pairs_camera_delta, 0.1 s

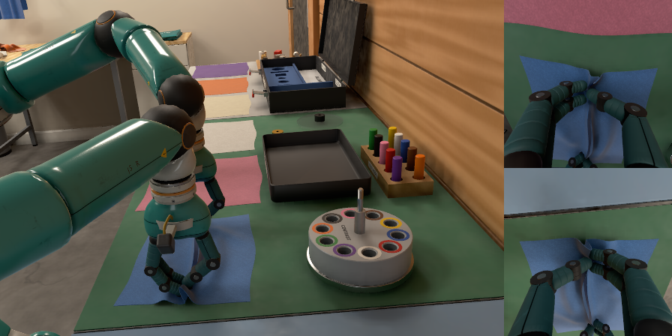R -97 170 675, 5 91 41, -100 4 1, 0, tips 0 -3 137, 12 9 142, -12 9 142. L -100 99 837, 6 92 40, 100 -6 -2, 0, tips 0 6 139, 12 -9 142, -12 -9 143. Base. Camera 433, -7 -91 -40

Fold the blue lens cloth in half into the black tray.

R: position x=+0 y=+3 z=+1 rotation rx=+0.0 ry=-0.1 rz=+0.1 grip=+2 thumb thumb_x=+0 thumb_y=-6 thumb_z=+5 index index_x=+0 index_y=+2 index_z=+2 middle middle_x=+0 middle_y=+1 middle_z=+2 | L: position x=+0 y=+3 z=+1 rotation rx=+0.0 ry=+0.0 rz=+0.1 grip=+7 thumb thumb_x=+0 thumb_y=+7 thumb_z=+5 index index_x=+0 index_y=-2 index_z=+2 middle middle_x=+0 middle_y=-2 middle_z=+2
